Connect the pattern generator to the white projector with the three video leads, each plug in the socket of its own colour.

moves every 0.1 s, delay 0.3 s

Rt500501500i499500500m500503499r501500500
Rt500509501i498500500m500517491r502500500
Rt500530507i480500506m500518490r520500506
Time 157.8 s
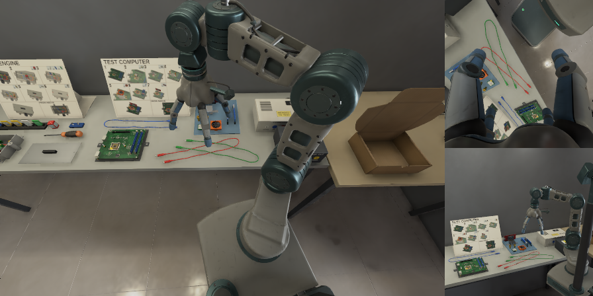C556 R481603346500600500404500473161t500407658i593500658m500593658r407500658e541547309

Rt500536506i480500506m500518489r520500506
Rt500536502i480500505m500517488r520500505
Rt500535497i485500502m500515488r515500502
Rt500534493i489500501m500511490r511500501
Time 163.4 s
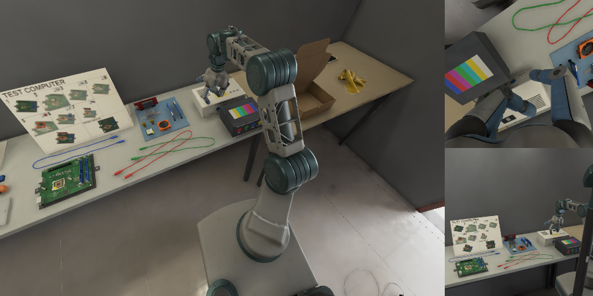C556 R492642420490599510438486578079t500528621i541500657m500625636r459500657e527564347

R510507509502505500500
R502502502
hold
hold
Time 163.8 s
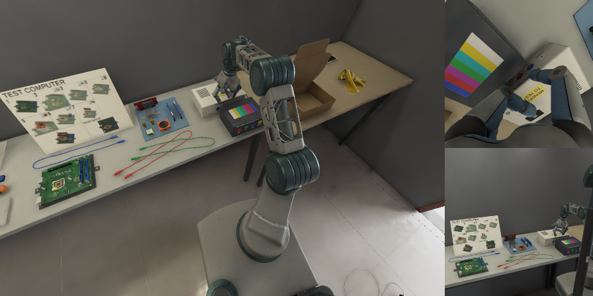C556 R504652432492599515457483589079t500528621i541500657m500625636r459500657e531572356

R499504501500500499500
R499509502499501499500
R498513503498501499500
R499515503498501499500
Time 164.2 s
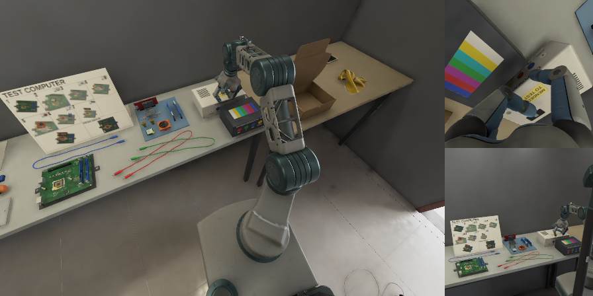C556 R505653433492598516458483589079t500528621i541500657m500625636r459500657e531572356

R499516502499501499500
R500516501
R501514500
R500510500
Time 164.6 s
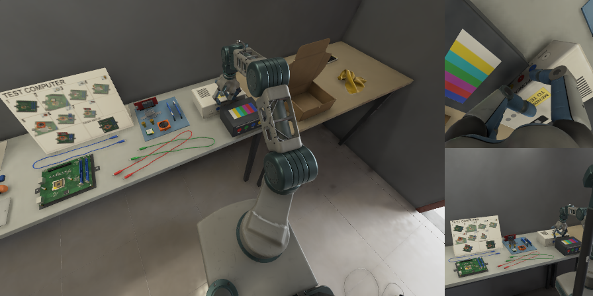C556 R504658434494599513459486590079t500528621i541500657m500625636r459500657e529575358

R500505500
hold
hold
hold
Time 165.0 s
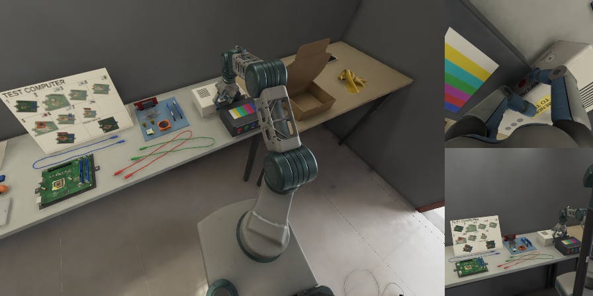C556 R504664434495599513459486590079t500528621i541500657m500625636r459500657e529577360

R498500502
R497500505501500500500
R495501509502500501500
R494501512503500502500
R492500517504500502500
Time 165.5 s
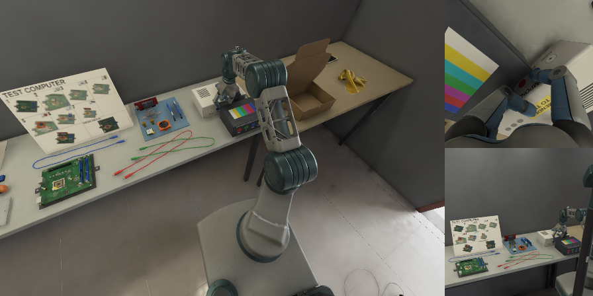C556 R504664434494599513459486590079t500528621i541500657m500625636r459500657e528577360

R489500522505500502500
R487500525506501502500r498500501
R485500529507501503500i497500501r496500502
R483500530507501503500i496500501r494500502
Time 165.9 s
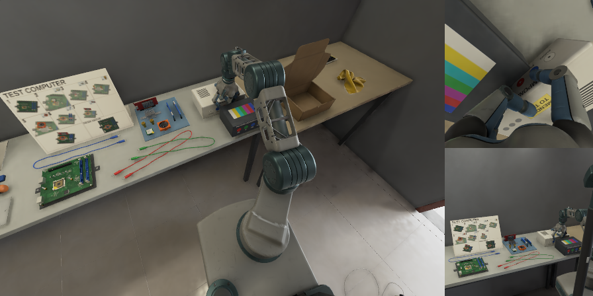C556 R503664437493599514458485590079t500528621i542500657m500625636r460500657e527579363

R482500530507500503500i495500502r493500503
R483500530508500503500
R484501530508500503500
R484501530508500503500i503500498r502500498
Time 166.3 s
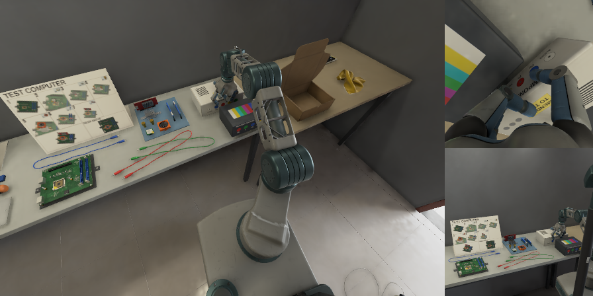C556 R501664442492598517459481589079t500528621i541500658m500625636r460500657e526581365

R485501531508501504500i507500497r503500497
R484501530509500504500r504500497
R484500528508500503500i507500498r503500498
R483498526508499503500i504500501r501500501
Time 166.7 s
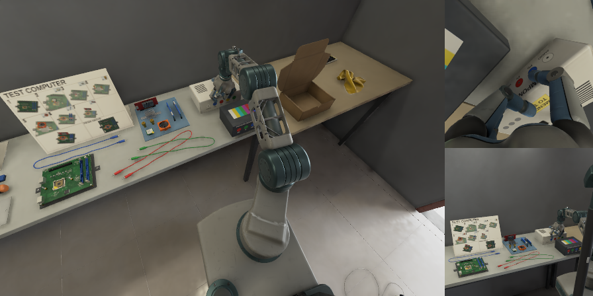C556 R498664447490597521459477588079t500528621i539500658m500625636r458500658e524584368

R483498526508499503500i500500503r499500503
R483498525507499503500
R484498524507499503500i496500503r496500503
R484499523507499503500i493500503r494500503
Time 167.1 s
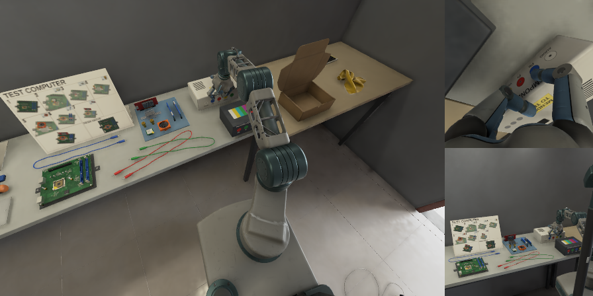C556 R496665454488596526461471587079t500528621i544500655m500625636r462500655e523588370

R486499520i493500502r492500503
R488500518i493500502r492500503
R490500517505500502500i496500501r493500502
Ri499500500r495500501
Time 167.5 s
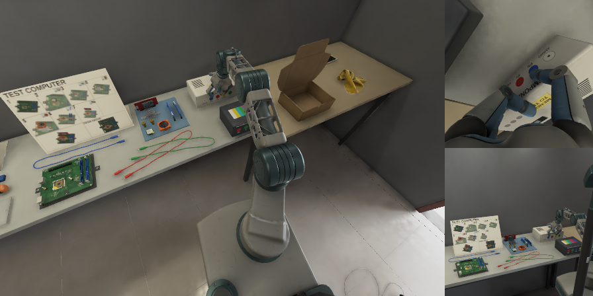C556 R493665458486594530461467586079t500528621i541500658m500625636r460500657e521590371

hold
hold
R492500514
R491500516
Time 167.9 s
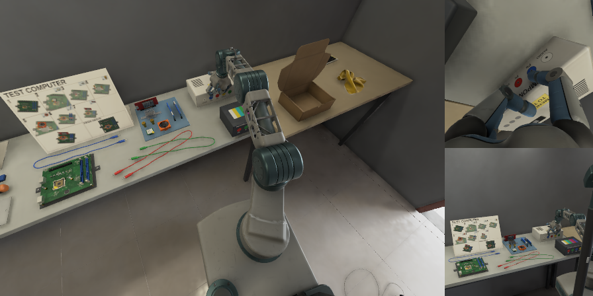C556 R492664459486594531461466585079t500528621i537500659m500625636r457500659e521591372

hold
hold
R496500505e504499497
R501498496503500501500
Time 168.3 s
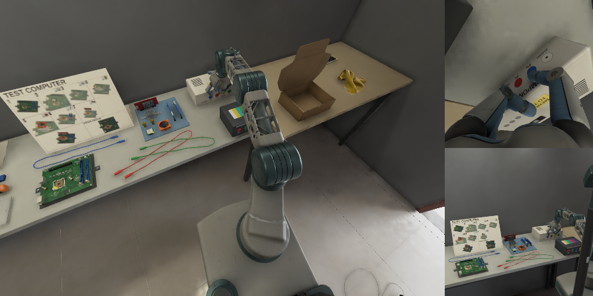C556 R492664461486594531461465585079t500528621i538500658m500625636r457500658e520593373

R506493485501500500500i506500499r504500498
R509487475498499499500
R502479474496497499500i504500499r505500498
R498480482496497498500i501500500
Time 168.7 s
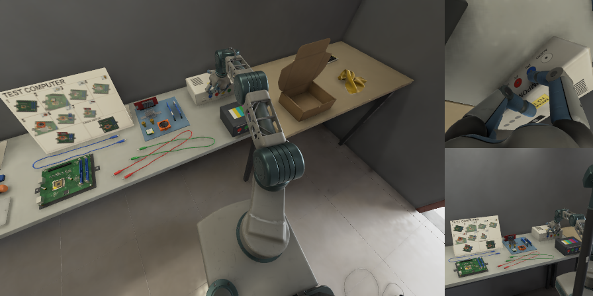C556 R492664460485593534461463584079t500528621i537500658m500625636r454500659e522591370

R497489492i499500500
R497497497
Rr500500501
R500500500i496500500m500499501r504500501
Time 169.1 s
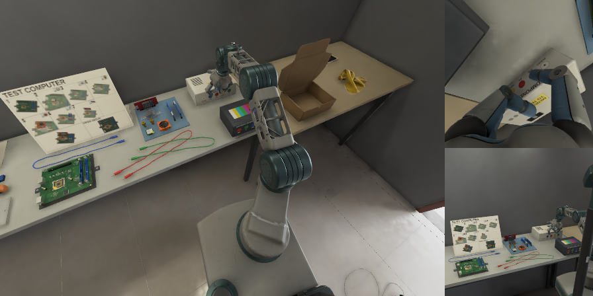C556 R493657451486594530458467585079t500528621i542500657m500625636r459500657e524582364

Ri493500502m500485512r507500502
Ri493500502m500483513r507500502
Ri492500502m500483512r508500502
Ri491500501m500482511r509500501
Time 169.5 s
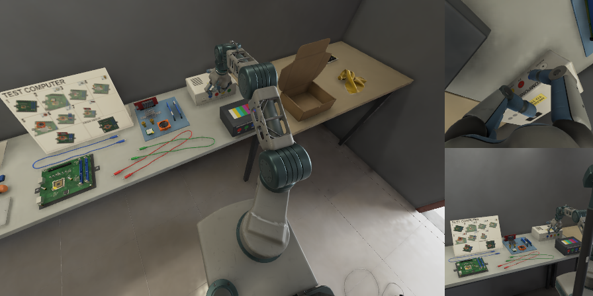C556 R492656450486595529458468585079t500528621i540500657m500625636r460500658e524581364

Ri489500500m500482510r511500499
Ri488500498m500481509r513500498
Ri490500498m500481508
Rm500480506
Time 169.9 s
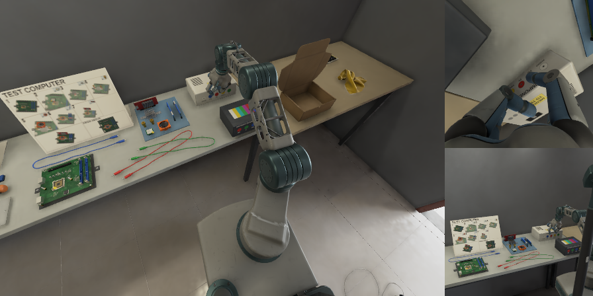C556 R493656450486595529458468585059t500528621i531500660m500606651r469500660e524581364

Rm500484504r502500499
Rm500489502
Rm500491501
Rm500492500
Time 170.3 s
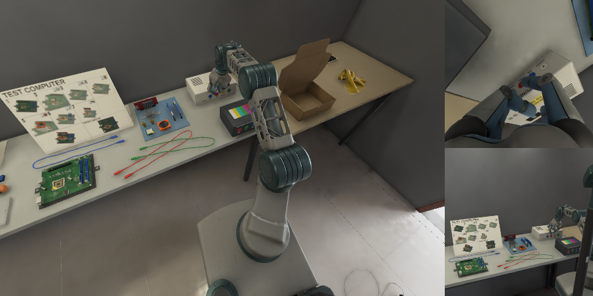C556 R493656450486595529458468585036t500528621i519500658m500583661r481500658e524581364

Rm500493500
R494499494499497500500m500493500
R486497487498493500500m500493499
R474496477497488499500m500494499
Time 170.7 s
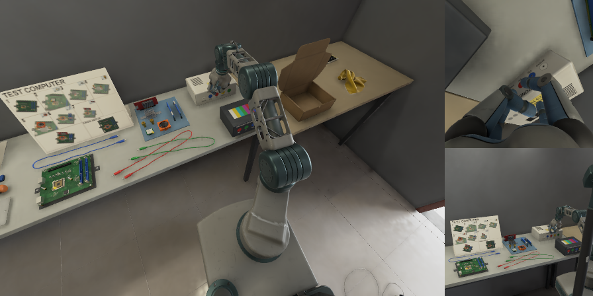C556 R493656450486595529458468585023t500528621i518500658m500570663r482500657e524581364

R465495469496483497500m500494499
R460493464495480496500m500494499
R459493463495480496500m500494499
R459494463496480496500m500494498
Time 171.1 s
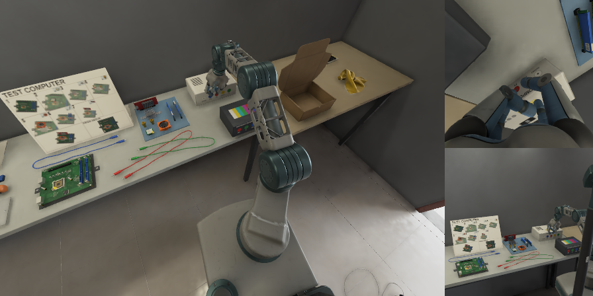C556 R487655445484595525450470581015t500528621i518500658m500561663r482500657e522580362

R459494463496480496500m500494498
R458494462496480495500m500494498e477501491
R459495463496480495500m500494498
R459498463497480495500m500494498
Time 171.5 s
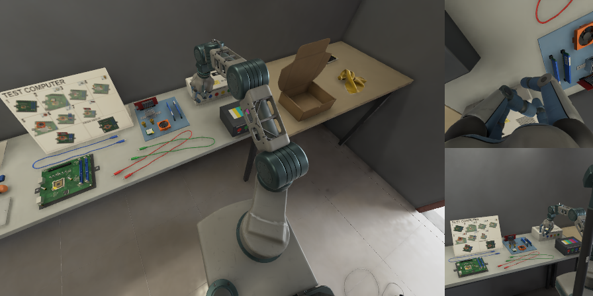C556 R469653430484598515426478564008t500528621i518500658m500555661r482500657e514576358

R458500463498480495500m500496498
R458504462498480494500
R459506462498480494500
R459508463499480494500
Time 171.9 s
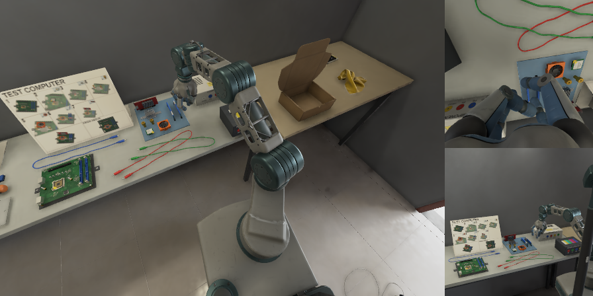C556 R452651414488599506409487540001t500528621i518500658m500547659r482500657e504576354

R459509463499480494500
R458510462500480494500
R459510463501481495500
R460512463501481495500
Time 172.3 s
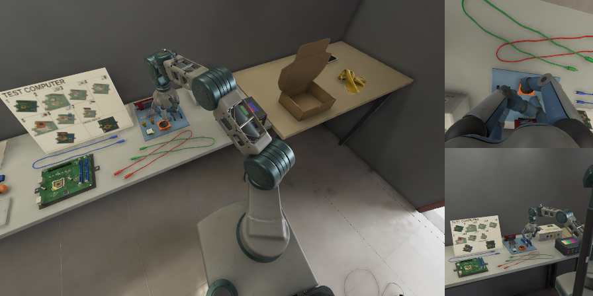C556 R434653398496600501401495512000t500528621i518500658m500545657r482500657e490578349

R461515464501481494500
R466521469501484495500
R474527477502488497500e473517485
R487526488501493498500e485515492
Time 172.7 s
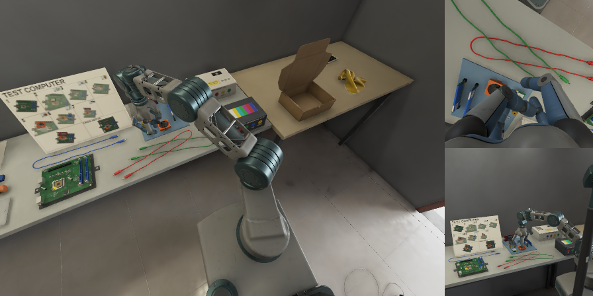C556 R416657382503600501402503483000t500528621i518500658m500545657r482500657e473582342

R495522495e493512498
R498514499
hold
R500501500
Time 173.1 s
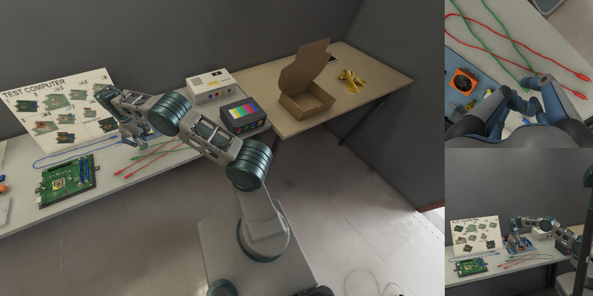C556 R405668372509600503407509465000t500528621i518500658m500545657r482500657e461588336

hold
hold
hold
R498501501500499500500
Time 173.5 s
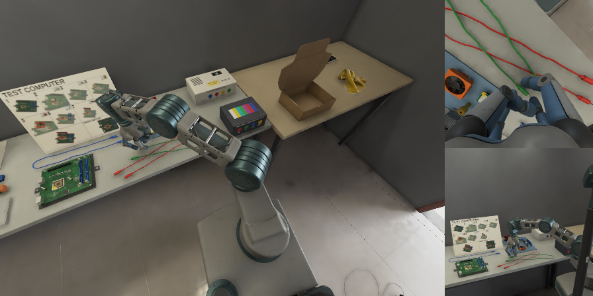C556 R405671372509600503407510465000t500528621i518500658m500545657r482500657e460590336

R496504502
R495506503
R495505504
R495505503501499501500
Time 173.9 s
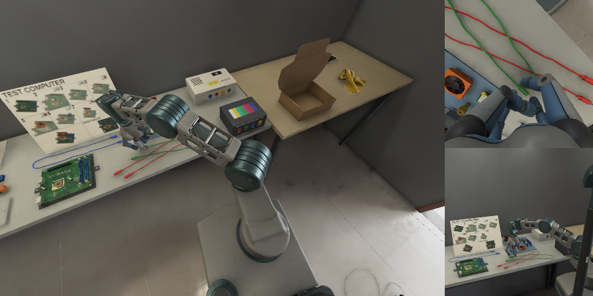C556 R404672372509600503407510464000t500528621i518500658m500545657r482500657e460590336

R495507503
R497508502
R499508501500500500500
R500507500
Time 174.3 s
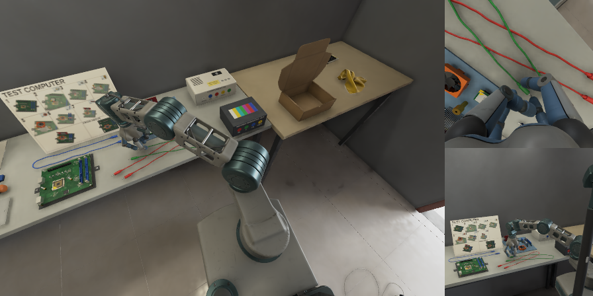C556 R402674374509600504407509463000t500528621i518500658m500545657r482500657e458593337

R501505500
hold
hold
Rm500499500
